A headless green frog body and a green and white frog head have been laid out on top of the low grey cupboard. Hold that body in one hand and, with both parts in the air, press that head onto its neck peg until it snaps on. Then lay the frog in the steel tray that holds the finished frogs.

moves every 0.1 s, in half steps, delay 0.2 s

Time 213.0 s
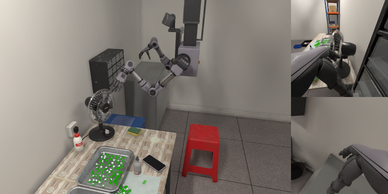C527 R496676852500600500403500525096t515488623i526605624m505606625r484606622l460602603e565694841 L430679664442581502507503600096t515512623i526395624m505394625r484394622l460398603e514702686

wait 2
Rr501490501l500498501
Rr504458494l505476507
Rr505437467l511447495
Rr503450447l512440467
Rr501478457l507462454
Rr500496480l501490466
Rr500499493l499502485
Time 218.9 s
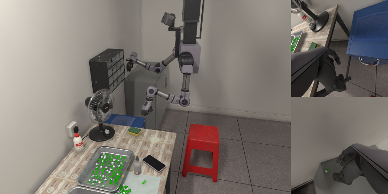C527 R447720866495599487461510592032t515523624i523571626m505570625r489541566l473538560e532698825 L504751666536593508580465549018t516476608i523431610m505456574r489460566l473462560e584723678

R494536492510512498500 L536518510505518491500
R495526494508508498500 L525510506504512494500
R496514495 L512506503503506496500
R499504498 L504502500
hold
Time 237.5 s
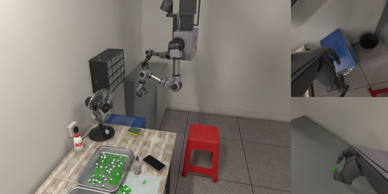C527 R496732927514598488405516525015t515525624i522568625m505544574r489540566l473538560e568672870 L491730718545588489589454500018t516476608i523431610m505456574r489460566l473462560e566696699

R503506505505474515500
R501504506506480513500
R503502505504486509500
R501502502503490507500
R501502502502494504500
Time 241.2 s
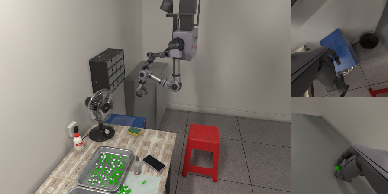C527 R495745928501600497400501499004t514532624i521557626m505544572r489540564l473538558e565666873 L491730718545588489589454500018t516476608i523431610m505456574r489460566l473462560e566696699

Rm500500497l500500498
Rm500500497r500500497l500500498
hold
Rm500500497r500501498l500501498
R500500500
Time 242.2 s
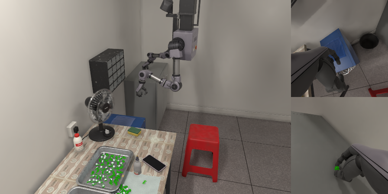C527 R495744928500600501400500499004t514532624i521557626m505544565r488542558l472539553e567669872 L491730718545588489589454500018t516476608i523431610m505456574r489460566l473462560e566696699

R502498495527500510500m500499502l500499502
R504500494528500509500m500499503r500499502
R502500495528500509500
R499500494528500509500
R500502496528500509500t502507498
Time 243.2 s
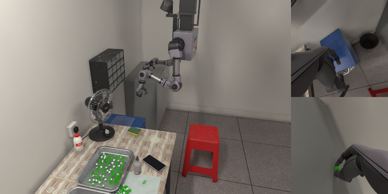C527 R496743927486587548401487495004t515532624i521557626m505544567r488541560l473539554e586688856 L491730718546588489589454500018t516476608i523431610m505456574r489460566l473462560e566696699

R500506496523500507500i499491497l500501499
R501504497519500507500m500500499
R501506497513500505500
R500506500508500503500
R500504500
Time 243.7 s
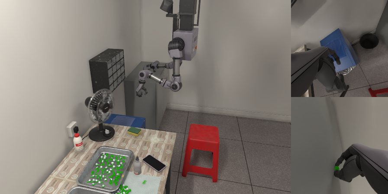C527 R496744927481574565402482492004t515532624i521557626m505545565r488542558l472540553e588691849 L491730718545588489589454500018t516476608i523431610m505456574r489460566l473462560e566696699

R500502500
hold
hold
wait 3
Rt502504499i500496499
Rt501500500i500499500
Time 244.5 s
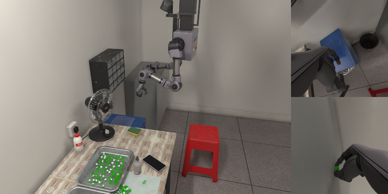C527 R495744927480572566402481491004t514532624i521557626m505544565r488542558l472540553e588692848 L491730718545588489589454500018t516476608i523431610m505456574r489460566l473462560e566696699

Rt500499500i500501500
hold
Rt500499500i500501499
Rt500498500
Rt500494500i500505500
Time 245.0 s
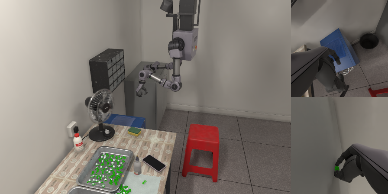C527 R495744927480572566402481491006t514531624i521559626m505544565r488542558l472540553e588692848 L491730718545588489589454500018t516476608i523431610m505456574r489460566l473462560e566696699

Rt501490500i501510500m500499504r500499504l500499503
Rt502489500i501508500m500500506r500499505l500499504
Rt502490501i500504500m500499507r500498506l500499505
Rt503492501m500500505r500499504l500499504
Rm500500503r500499503
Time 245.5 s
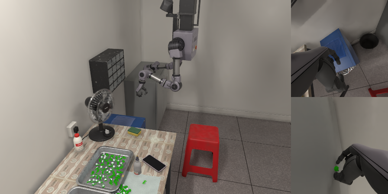C527 R495744927480572567402481491016t514525624i522568626m505544568r488541561l473539555e588692848 L491730718545588489589454500018t516476608i523431610m505456574r489460566l473462560e566696699

hold
R504506498500500500500t503496501m500500501r500500501
hold
hold
R504500498t503497501
R504494498
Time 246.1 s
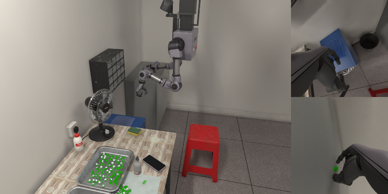C527 R495744927480572567402481491019t514522624i522568626m505544574r489540566l473538559e588692848 L491730718545588489589454500018t516476608i523431610m505456574r489460566l473462560e566696699

R502484499
R500474500t501500500
R499470503t499504500
R500466500t498505500
R500470500t498505500
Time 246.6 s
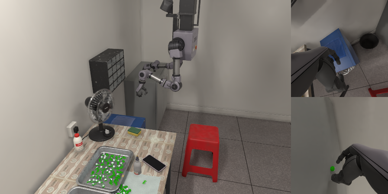C527 R496740927480572567402481491022t517519625i522568626m505543574r489540566l473538559e590692849 L491730718546588489589454500018t516476608i523431610m505456574r489460566l473462560e566696699

R500478500
hold
R500496500
hold
hold
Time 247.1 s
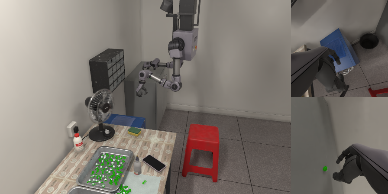C527 R496734927480572567402481491016t515525625i522568626m505543574r489540566l473538559e592692849 L491730718545588489589454500018t516476608i523431610m505456574r489460566l473462560e566696699

hold
Ri500501501m500500501
Rt500492501i501511502m500501512
Rt500479501i502521501m500514534
Rt500469499i503531499m500537546
Rt500471497i503527497m500557536
Rm500548516
Rm500527502
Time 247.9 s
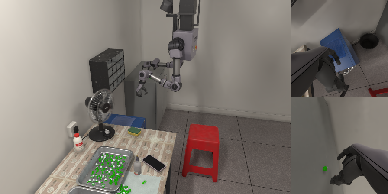C527 R496734927480572567402481491053t515505626i524590628m505556609r489540566l473538559e592692849 L491730718545588489589454500018t516476608i523431610m505456574r489460566l473462560e566696699

Rm500510499
hold
hold
hold
hold
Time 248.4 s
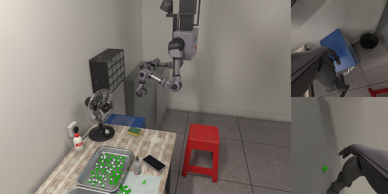C527 R496734927480572567402481491096t515488623i526606624m505606625r489540566l473538559e592692849 L491730718545588489589454500018t516476608i523431610m505456574r489460566l473462560e566696699

R500500500498504501500t500508501i499493501m500496500
R500498500494510501500t500511501i499489501m500493500
R498498501488516503500t500513501i499488501m500490500
R498498501485522505500t500511500i499489500m500489500
R500498500483526506500t500511500i499490500m500489500
R500496500480528505500t500511500i499489500m500489500
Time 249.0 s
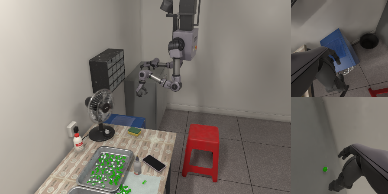C527 R496734927485576564402479501080t515500624i525593625m505597625r489540566l473538559e591692849 L491730718545588489589454500018t516476608i523431610m505456574r489460566l473462560e566696699

R501496502480528505500t500511500i499490500m500489500
R499496503481528507500t500511500i499489500m500489500
R501496502481528507500t500511500i499489500m500489500
R500498500480528505500t500508500i500495500m500489500
R500498500480528505500t500502500i500496500m500495500
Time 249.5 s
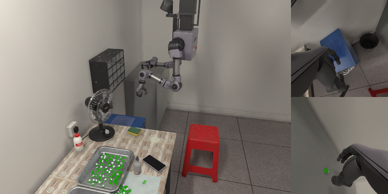C527 R496733927495586551408476531046t515517624i523576625m505579625r489540566l473538559e586691848 L491730718545588489589454500018t516476608i523431610m505456574r489460566l473462560e566696699

R501496502480530505500t500502500m500496500
R501496502480530505500t500502500i500497500m500499500r500500499
R501496502480528505500t500499500i500499500r500500501
R502496504481528507500t500501500i500499500r500500501
R504498503479528508500i500501500
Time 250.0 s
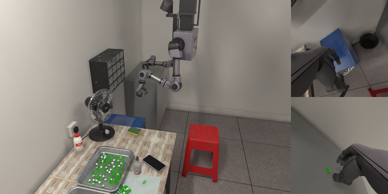C527 R497733926502594535421480558033t515523624i523570625m505571625r489540566l473538559e581690849 L491730718545588489589454500018t516476608i523431610m505456574r489460566l473462560e566696699

R502498504480528505500
R501498502480528505500r500500499
R501496502480530505500
R504498503480528505500
R504498503483524506500
